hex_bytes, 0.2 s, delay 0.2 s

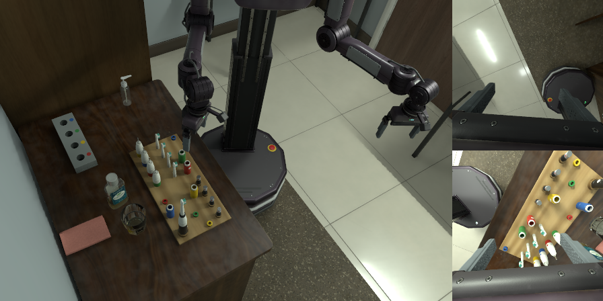R -31 1042 822, -6 100 -3, -41 -5 -91, 110. L 662 1047 870, 0 100 0, -100 0 -4, 110. Base. Camera 1256, 6 80 59, 100 -7 0

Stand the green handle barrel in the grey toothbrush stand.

6A07817EA84F7617F3000800800800800800800000800800800
